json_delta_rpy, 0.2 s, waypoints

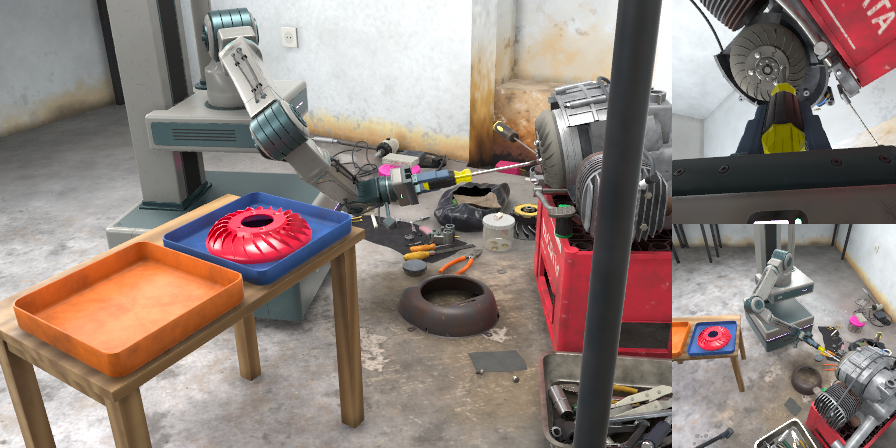R 565 -14 336, 97 14 19, 6 63 -77, 31. Base. Camera 745 -1589 952, -25 87 -42, 97 25 -6

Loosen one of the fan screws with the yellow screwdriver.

{"arm": {"position": {"x": 3.0, "y": 3.6, "z": 1.9}, "rotation": {"roll": -0.3, "pitch": 0.0, "yaw": -0.6}, "grip": 0.19}, "base": {"forward": -0.1, "left": 0.0, "turn_left": 0.0}}
